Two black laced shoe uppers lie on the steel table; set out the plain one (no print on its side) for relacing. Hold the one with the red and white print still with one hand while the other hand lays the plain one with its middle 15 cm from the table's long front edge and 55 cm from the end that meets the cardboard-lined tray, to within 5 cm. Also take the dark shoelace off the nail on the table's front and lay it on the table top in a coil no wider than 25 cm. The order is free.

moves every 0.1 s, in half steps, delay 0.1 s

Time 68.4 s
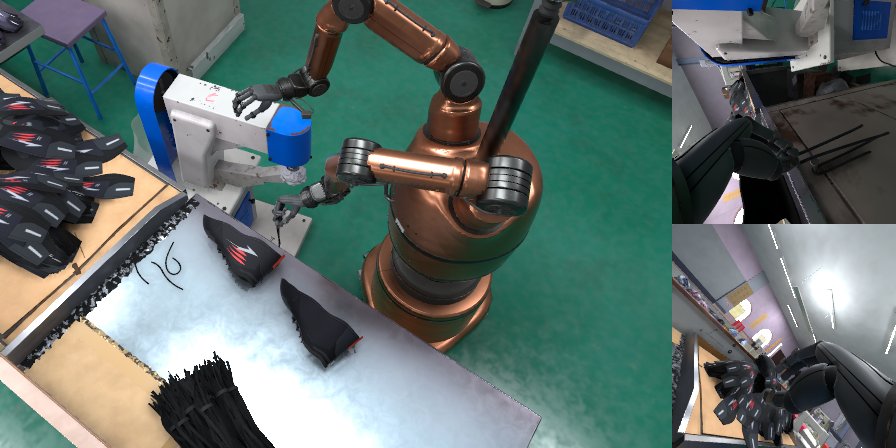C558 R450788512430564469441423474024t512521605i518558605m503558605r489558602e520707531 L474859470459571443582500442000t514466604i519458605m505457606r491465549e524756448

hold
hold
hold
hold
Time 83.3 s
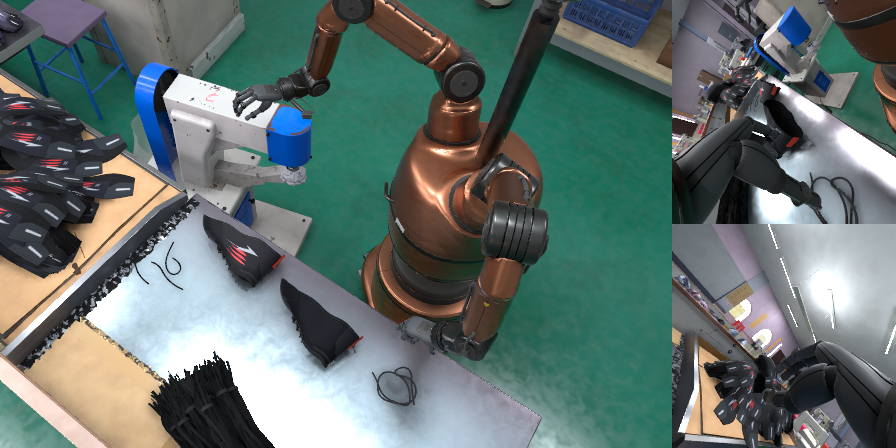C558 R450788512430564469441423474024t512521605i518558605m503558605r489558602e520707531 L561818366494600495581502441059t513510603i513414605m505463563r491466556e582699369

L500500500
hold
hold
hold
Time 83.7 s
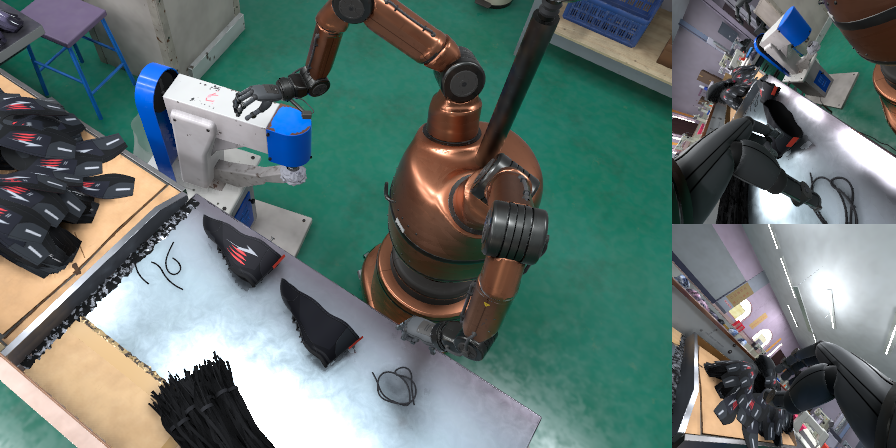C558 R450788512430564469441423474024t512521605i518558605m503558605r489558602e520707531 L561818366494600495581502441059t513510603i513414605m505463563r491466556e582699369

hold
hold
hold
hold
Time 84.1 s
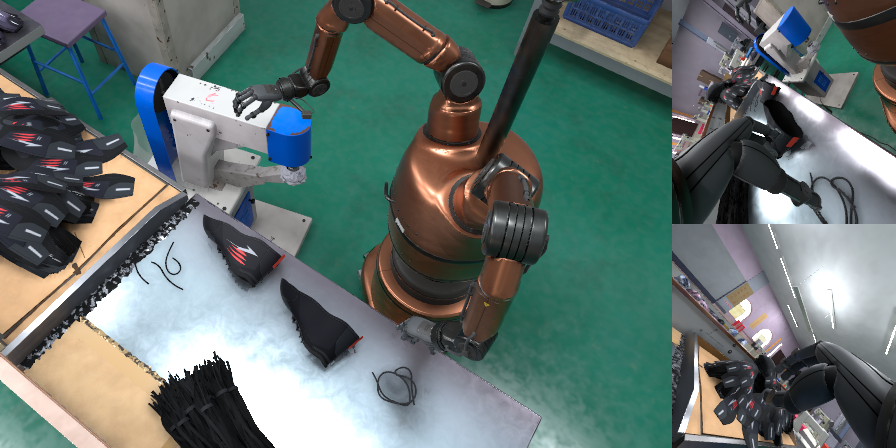C558 R450788512430564469441423474024t512521605i518558605m503558605r489558602e520707531 L561818366494600495581502441059t513510603i513414605m505463563r491466556e582699369

done
